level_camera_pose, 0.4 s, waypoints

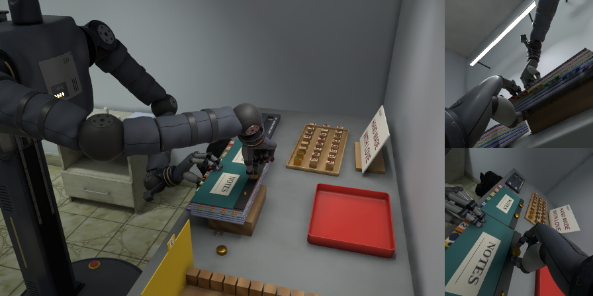R 75 539 925, 0 100 0, 40 1 92, 10, tips 15 30 124, 16 64 125, 6 45 63, -10 43 55, -22 42 51. L -27 585 992, 94 17 -30, -16 99 4, 34, tips 15 -21 124, 23 -71 125, 7 -71 125, -11 -43 55, -22 -42 51. Base. Camera 1433, -1 45 89, 100 2 0
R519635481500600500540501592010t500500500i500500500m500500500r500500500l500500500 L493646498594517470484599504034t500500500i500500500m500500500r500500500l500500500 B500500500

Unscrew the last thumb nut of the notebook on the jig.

R519635481500600500540501592000t502513497i502486496 L493646498594518470483598505019t505454479i498522493m499519493r501500499l501500500
